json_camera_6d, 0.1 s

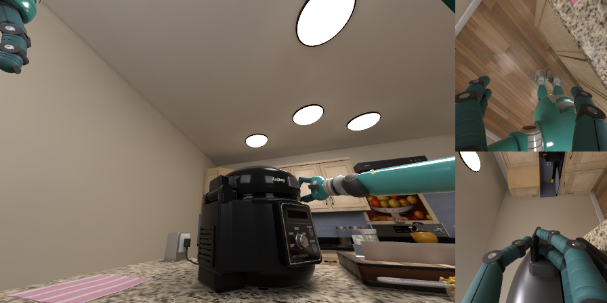R 299 168 667, -41 28 87, -7 94 -33, 2, tips 0 -6 144, 12 17 147, -12 10 144. L -340 -128 163, 0 88 -48, 90 21 38, 126, tips 0 75 145, 12 -74 147, -12 -74 147. Camera 1052, 0 -88 48
{"right": {"position": [0.299, 0.168, 0.667], "rotation": [0.912, 0.193, 0.363, -0.067, 0.941, -0.331], "gripper": 0.002, "thumb": [0.000, -0.006, 0.144], "index": [0.012, 0.017, 0.147], "middle": [-0.012, 0.010, 0.144]}, "left": {"position": [-0.340, -0.128, 0.163], "rotation": [-0.434, 0.429, 0.792, 0.901, 0.206, 0.382], "gripper": 0.126, "thumb": [0.000, 0.075, 0.145], "index": [0.012, -0.074, 0.147], "middle": [-0.012, -0.074, 0.147]}}

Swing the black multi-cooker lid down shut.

{"right": {"position": [0.300, 0.174, 0.662], "rotation": [0.908, 0.210, 0.364, -0.080, 0.937, -0.340], "gripper": 0.000, "thumb": [0.000, 0.006, 0.137], "index": [0.012, -0.001, 0.140], "middle": [-0.012, 0.006, 0.142]}, "left": {"position": [-0.340, -0.129, 0.162], "rotation": [-0.434, 0.428, 0.793, 0.901, 0.206, 0.382], "gripper": 0.126, "thumb": [0.000, 0.075, 0.145], "index": [0.012, -0.074, 0.147], "middle": [-0.012, -0.074, 0.147]}}
